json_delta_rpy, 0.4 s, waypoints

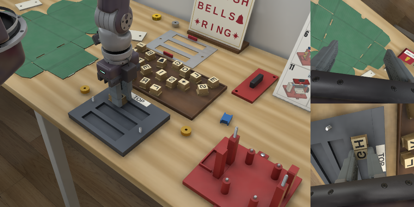R 327 -276 833, 0 0 -100, 91 -41 0, 23. L 459 198 1052, 0 0 -100, 0 100 0, 94. Base. Camera -277 -563 1396, 71 23 -66, 30 -95 -1

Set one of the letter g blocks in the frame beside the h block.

{"right": {"position": {"x": 0.4, "y": 0.5, "z": -1.9}, "rotation": {"roll": 0.2, "pitch": 0.0, "yaw": 0.0}, "grip": 0.00}, "left": {"position": {"x": -0.2, "y": 0.0, "z": 0.1}, "rotation": {"roll": 0.1, "pitch": -0.1, "yaw": 0.0}}, "base": {"forward": -0.1, "left": 0.0, "turn_left": 0.0}}
